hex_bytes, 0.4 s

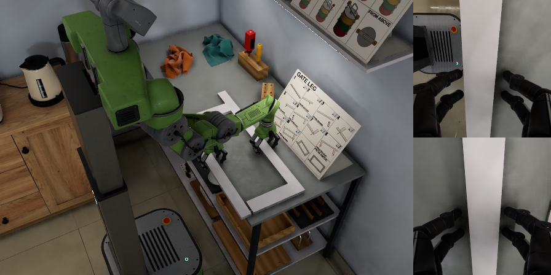R 251 1448 1296, 0 100 0, 89 0 45, 62, tips 18 -37 146, 18 41 146, -18 40 146, -18 -38 146. L 12 1448 1210, 0 100 0, 90 0 44, 60, tips 19 38 146, 18 -38 146, -18 -38 146, -18 39 147. Base. Camera 1463, -1 73 68, 100 1 0

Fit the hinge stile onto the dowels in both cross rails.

7F97FF7AA8008008008768008008008007F08038008008008008008008868026CA8008008006C67FF8697FD80078B7FF80078E80180084F7FB800800800
